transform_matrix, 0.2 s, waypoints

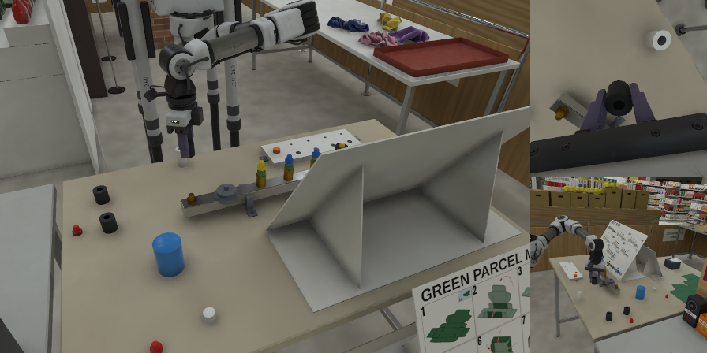R 589 -123 960, 0 0 -100, -87 50 0, 32. Base. Camera 1413 -266 1482, -73 32 -60, 39 92 2
matrix: -0.499 -0.867 0.002 0.589 -0.867 0.499 -0.003 -0.123 0.001 -0.004 -1.000 0.960; gripper: 0.032
base: 0.000 0.000 0.000

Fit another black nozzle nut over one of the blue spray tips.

matrix: -0.308 -0.951 0.000 0.613 -0.951 0.308 0.006 -0.072 -0.005 0.002 -1.000 0.974; gripper: 0.024
